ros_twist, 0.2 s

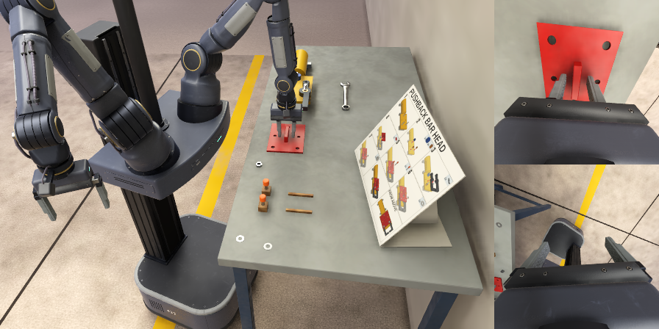R 98 -451 1074, 0 0 -100, -76 -65 0, 110. L 335 280 843, 0 0 -100, -96 -27 0, 40. Base. Camera 750 -823 1712, -36 67 -65, 90 42 -7

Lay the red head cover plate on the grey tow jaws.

right_twist: {linear: {x: 0.000, y: 0.000, z: 0.000}, angular: {x: 0.00, y: 0.00, z: 0.00}}
right_gripper: {position: 0.110}
left_twist: {linear: {x: 0.003, y: -0.001, z: -0.003}, angular: {x: 0.00, y: 0.00, z: 0.00}}
left_gripper: {position: 0.000}
cmd_vel: {linear: {x: 0.000, y: 0.000}, angular: {z: 0.00}}
